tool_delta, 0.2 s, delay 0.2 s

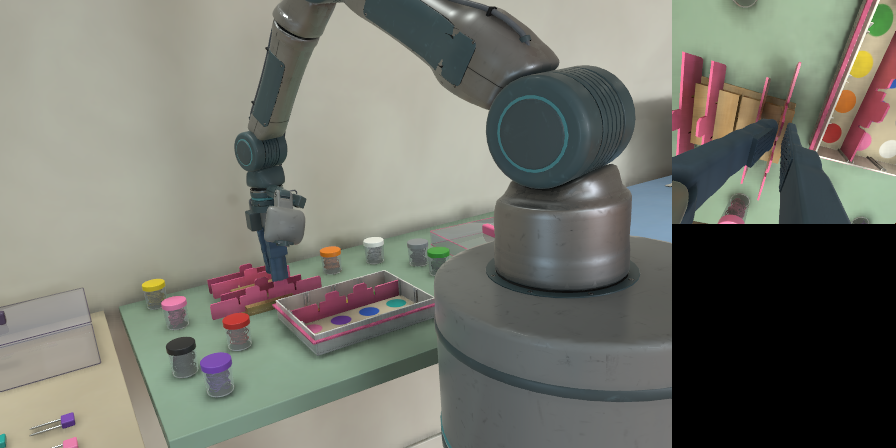R -155 415 1119, 1 100 -1, 43 -1 -90, 10. Base. Camera 482, -3 28 96, 100 10 0

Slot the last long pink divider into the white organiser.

R500497530500500500500
